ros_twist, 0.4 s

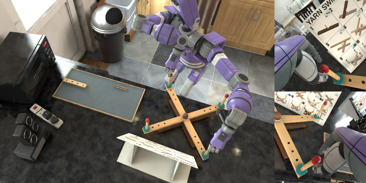R 326 137 211, 0 0 -100, 97 23 0, 18, tips 15 24 124, 15 70 126, 6 44 74, -10 40 66. L 510 624 212, 0 0 -100, -98 -22 0, 18, tips 15 -24 124, 15 -71 125, 6 -43 74, -10 -40 66. Base. Camera 1091 701 1345, -37 -43 -82, -77 64 1

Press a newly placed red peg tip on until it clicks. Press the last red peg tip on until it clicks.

right_twist: {linear: {x: -0.001, y: 0.000, z: 0.025}, angular: {x: 0.00, y: 0.00, z: 0.00}}
right_gripper: {position: 0.005}
right_thumb: {thumb_x: 0.000, thumb_y: 0.014, thumb_z: 0.000}
right_index: {index_x: 0.002, index_y: -0.020, index_z: 0.000}
right_middle: {middle_x: 0.000, middle_y: 0.000, middle_z: 0.000}
right_ring: {ring_x: 0.000, ring_y: 0.000, ring_z: 0.000}
left_twist: {linear: {x: 0.000, y: -0.001, z: 0.024}, angular: {x: 0.00, y: 0.00, z: 0.00}}
left_gripper: {position: 0.008}
left_thumb: {thumb_x: 0.000, thumb_y: -0.013, thumb_z: 0.000}
left_index: {index_x: 0.000, index_y: 0.011, index_z: 0.000}
left_middle: {middle_x: 0.000, middle_y: 0.000, middle_z: 0.000}
left_ring: {ring_x: 0.000, ring_y: 0.000, ring_z: 0.000}
cmd_vel: {linear: {x: 0.000, y: 0.000}, angular: {z: 0.000}}
